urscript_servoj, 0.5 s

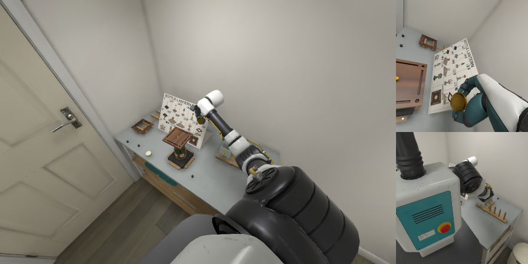R joints 21 38 87 29 -73 13, 525 -493 1002, 0 0 -100, 97 -26 0, 38, tips 15 18 124, 24 71 125, 6 70 125, -10 43 56, -22 42 51. Torso joints 456. Base. Head -41 46. Camera 52 -59 1559, 52 -45 -72, -66 -75 0
servoj([0.3643, 0.6692, 1.5243, 0.5069, -1.2689, 0.2300])
rq_move(153)
set_thumb([0.015, 0.018, 0.124])
set_index([0.024, 0.071, 0.125])
set_middle([0.006, 0.070, 0.125])
set_ring([-0.010, 0.043, 0.056])
set_little([-0.022, 0.042, 0.051])
set_torso([0.456])
set_base([0.000, 0.000, 0.0000])
set_head([-0.7180, 0.8016])

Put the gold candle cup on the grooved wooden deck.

servoj([0.3804, 0.6235, 1.6039, 0.5338, -1.3393, 0.1399])
rq_move(192)
set_thumb([0.017, 0.040, 0.120])
set_index([0.022, 0.060, 0.123])
set_middle([0.006, 0.061, 0.122])
set_ring([-0.010, 0.044, 0.055])
